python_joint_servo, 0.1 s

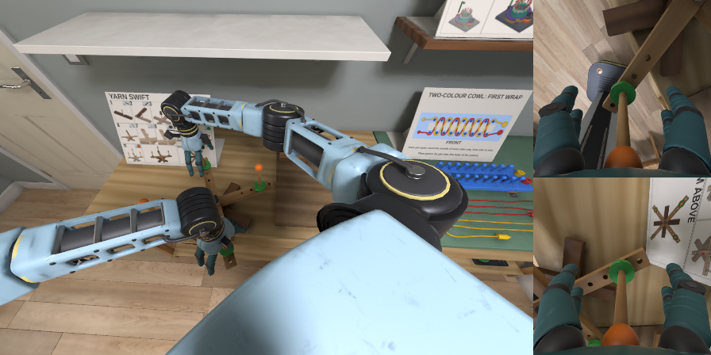R joints 74 19 -76 51 -107 87 -102, 603 -164 130, 0 0 -100, 68 -73 0, 112, tips 19 -67 131, 19 66 131, -19 66 131, -19 -66 131. L joints 88 7 -105 113 -98 77 30, 283 -48 129, 0 0 -100, 23 -97 0, 112, tips 19 66 131, 19 -66 131, -19 -66 131, -19 66 131. Torso joints 753. Base. Head -42 55. Camera 103 -48 643, 43 -39 -81, -67 -75 0
right.servo_j([1.291, 0.324, -1.327, 0.888, -1.873, 1.517, -1.782])
right.gripper.move(0.112)
right.move_thumb(0.019, -0.067, 0.131)
right.move_index(0.019, 0.066, 0.131)
right.move_middle(-0.019, 0.066, 0.131)
right.move_ring(-0.019, -0.066, 0.131)
left.servo_j([1.527, 0.122, -1.834, 1.969, -1.714, 1.339, 0.525])
left.gripper.move(0.112)
left.move_thumb(0.019, 0.066, 0.131)
left.move_index(0.019, -0.066, 0.131)
left.move_middle(-0.019, -0.066, 0.131)
left.move_ring(-0.019, 0.066, 0.131)
torso.move(0.753)
base.move(0.000, 0.000, 0.000)
head.move(-0.728, 0.953)

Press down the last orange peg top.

right.servo_j([1.292, 0.322, -1.328, 0.883, -1.872, 1.520, -1.784])
right.move_middle(-0.019, 0.065, 0.131)
left.servo_j([1.530, 0.124, -1.830, 1.966, -1.706, 1.344, 0.521])
torso.move(0.751)
head.move(-0.727, 0.952)
